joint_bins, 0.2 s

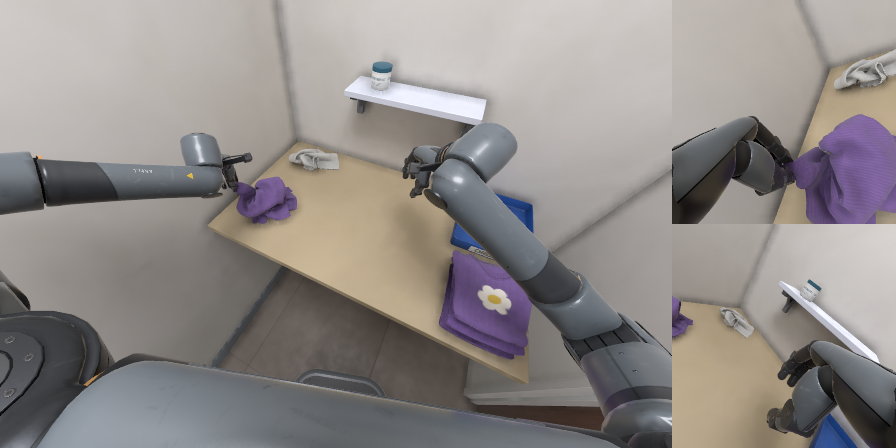R joints 31 41 -30 125 28 -85 48, 574 -117 249, 13 9 -99, 98 14 14, 42, tips 17 17 123, 26 76 125, 6 76 124, -15 76 121. L joints 74 86 -100 107 43 -50 95, 616 404 143, 3 2 -100, -86 -51 -4, 0, tips 16 -38 124, 24 -54 125, 6 -51 126, -13 -48 121. Torso joints 683. Base. Head 8 52. Camera 124 10 631, 61 9 -79, 14 -99 0

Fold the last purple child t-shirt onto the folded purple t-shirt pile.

128 128 128 128 128 128 128 110 128 128 128 128 128 128 128 128 128 128 128 128 134 136 134 139 130 122 120 0 128 128 128 128 128 128 128 128 128 128 128 128 128 128 128 128 128 128
